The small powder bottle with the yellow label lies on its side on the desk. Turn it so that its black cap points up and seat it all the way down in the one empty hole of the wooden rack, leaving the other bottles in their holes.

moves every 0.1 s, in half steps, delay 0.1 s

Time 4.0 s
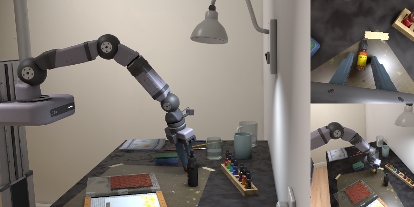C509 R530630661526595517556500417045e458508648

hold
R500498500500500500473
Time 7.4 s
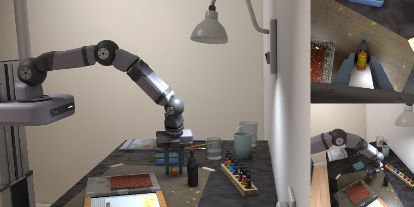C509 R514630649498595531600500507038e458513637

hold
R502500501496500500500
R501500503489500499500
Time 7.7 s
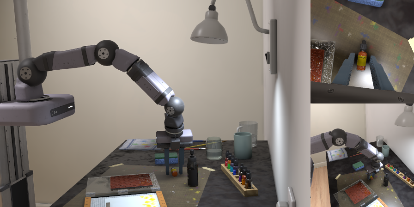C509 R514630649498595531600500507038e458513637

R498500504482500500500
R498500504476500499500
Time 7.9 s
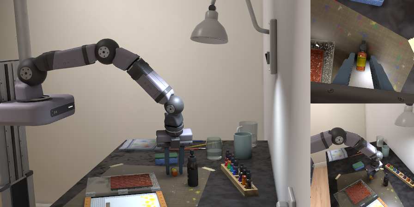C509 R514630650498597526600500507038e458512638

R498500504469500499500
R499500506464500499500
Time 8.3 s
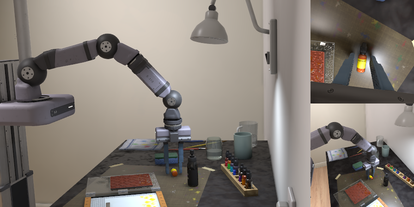C509 R513630651499600503600500507038e457507647

R500494504462500498500
R500494504462500498500
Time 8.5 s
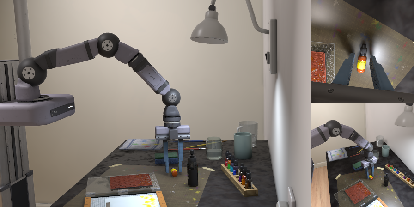C509 R513630652501599490600500507038e457506653

R500496504462500498500
R500498504462500498500
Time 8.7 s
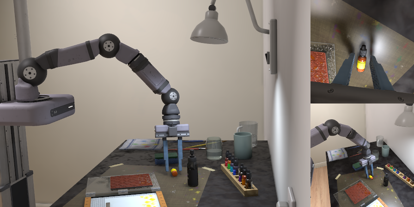C509 R513629653502597476600500507038e457507659

R502498505462500498500
R502498505462500498500
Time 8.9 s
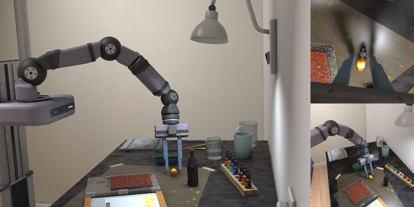C509 R513629653502593463600500507038e457510665

R501500507463500496500
R501500507463500496500
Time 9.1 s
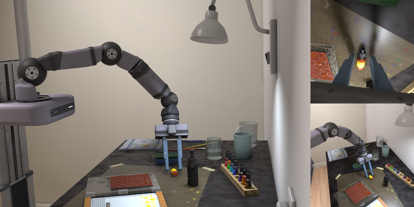C509 R513629654503587451600500507038e457515670

R500500504467500498500
R500502504471500498500
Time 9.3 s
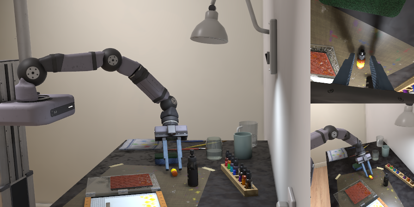C509 R513629655504580440600500507038e456521675

R500502504480500499500
R498500504487500500500
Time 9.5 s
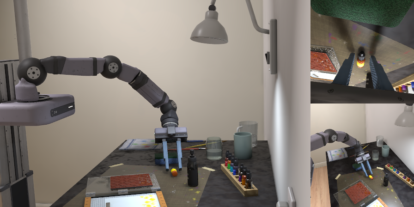C509 R513629655505574433600500507038e455528678

hold
hold
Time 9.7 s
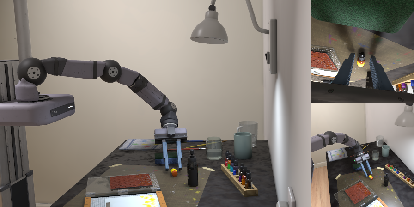C509 R513629656505571430600500507038e454532680

hold
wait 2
R501502498
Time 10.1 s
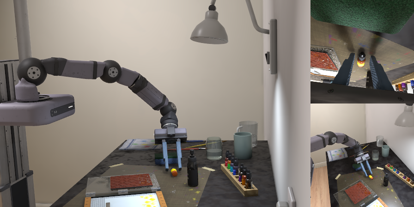C509 R513629656505571430600500507038e454533680

hold
hold
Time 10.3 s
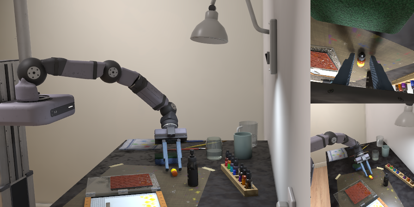C509 R513629655505571430600500507038e454533680

hold
R499500502500496500500
R498502504500492500474
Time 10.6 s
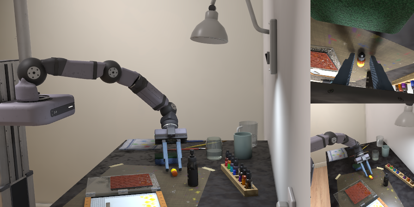C509 R513629655505571430600500507038e454533680

hold
hold
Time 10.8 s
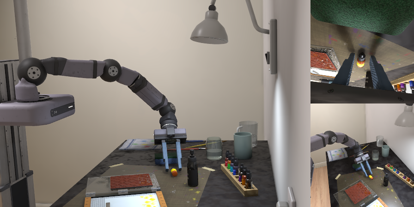C509 R513630656507571430600500510026e454531680

R500500500500500500496
hold
R500500500500500500496
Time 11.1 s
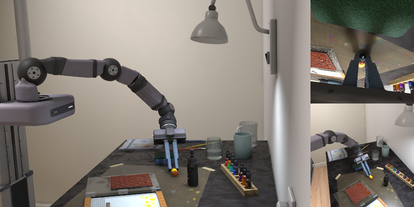C509 R513630656507571430599500510015e454531680

hold
hold
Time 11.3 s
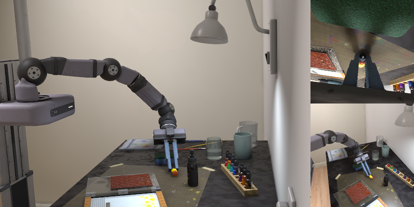C509 R513630656507571430599500510015e454531680

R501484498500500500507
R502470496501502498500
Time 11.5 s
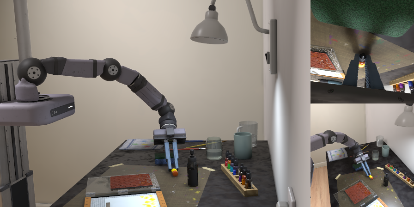C509 R513630656507571430599500510015e454531680

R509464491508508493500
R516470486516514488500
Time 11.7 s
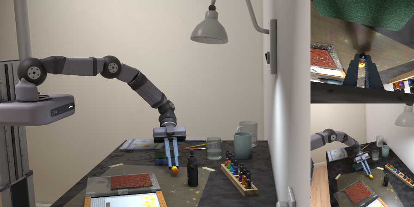C509 R513626656508571430600499510015e454527680

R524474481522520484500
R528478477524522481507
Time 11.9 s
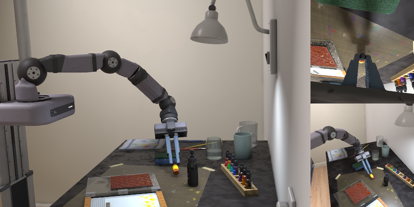C509 R515623654507575434600494505016e455522678

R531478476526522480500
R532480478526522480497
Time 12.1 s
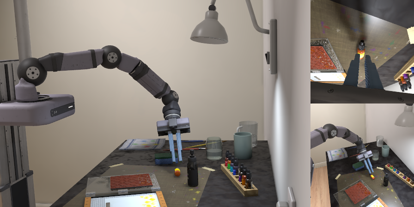C509 R518621652507580440599488496013e456517674

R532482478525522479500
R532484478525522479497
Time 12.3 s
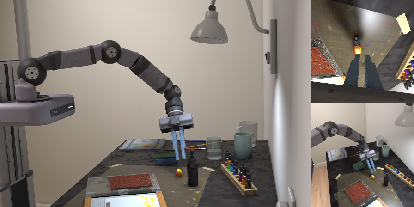C509 R522618650509585448597482486011e456512669

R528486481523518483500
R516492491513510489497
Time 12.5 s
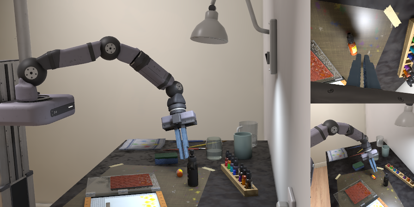C509 R525616647511589455594476476007e456509665

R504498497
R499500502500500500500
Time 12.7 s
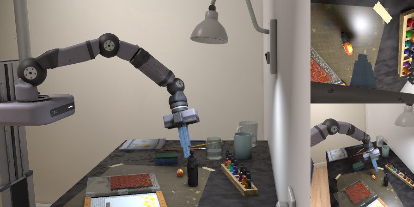C509 R527615646513591460592474470000e456507662

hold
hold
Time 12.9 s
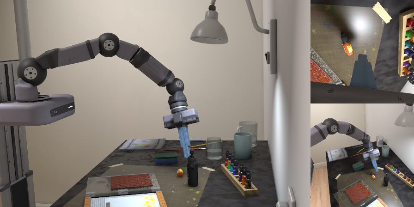C509 R527615646513591460592473470000e456506662

R498502504496498503540
R496504507493494505500
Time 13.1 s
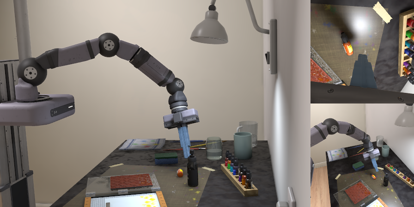C509 R527615646513591460592474470000e456506662

R491508513488488510500
R487510516484484514500
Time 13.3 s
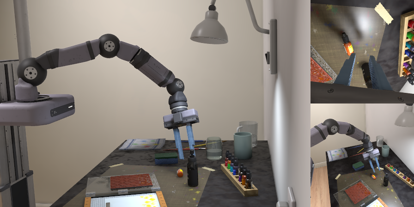C509 R527616647512590458593474473040e456508663

R486512522477482517500
R485514524476480519500
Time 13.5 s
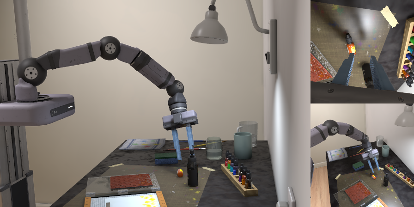C509 R525617648511588454595478480040e457510666

R482514525476478519500
R483512523476478519500
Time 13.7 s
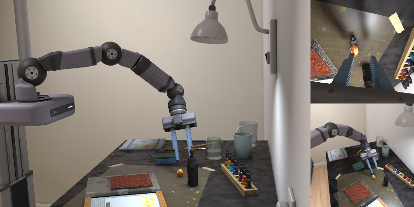C509 R524618651508584446598483489040e457516670

R485512524475478518500
R486516522476480519500
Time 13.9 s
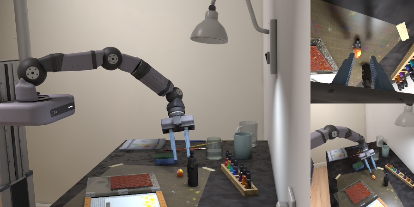C509 R522620653508579440599489498040e456521674

R491528509484486514500
R495538493489492508500
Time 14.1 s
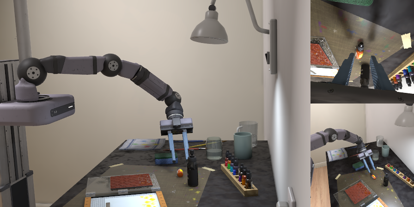C509 R520621656507574433600496507040e455528678

R499538486
R502530488
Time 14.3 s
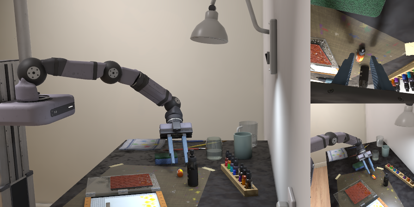C509 R519625655507571430600500510040e454535679

R501516494
hold
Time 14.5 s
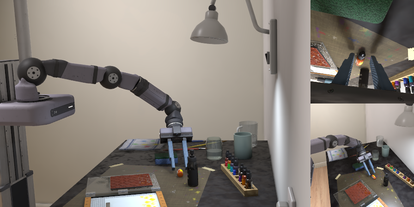C509 R520629654507571430599500510040e454539678

hold
R502500501500498500472
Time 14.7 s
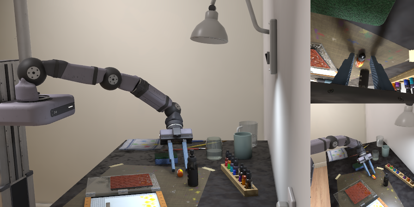C509 R519629654507571430599500510040e454540678

hold
R500500500500500500500
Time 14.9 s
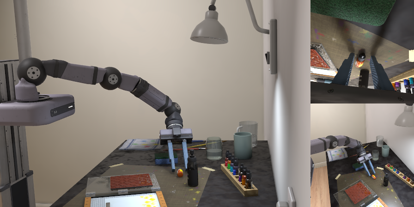C509 R520629654508571430599500511031e454539678

hold
hold
